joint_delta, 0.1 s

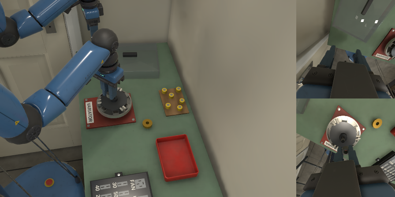R joints -37 11 93 0 -104 -1, 419 38 125, 0 1 -100, 61 -79 -1, 19. L joints 18 4 109 0 -112 -18, 430 331 162, 0 0 -100, 0 -100 0, 60. Torso joints 845. Base. Camera 295 -640 908, 24 60 -76, 94 -33 3

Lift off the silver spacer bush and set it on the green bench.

R515427530500543485481 L500499501500500500500 B500500500
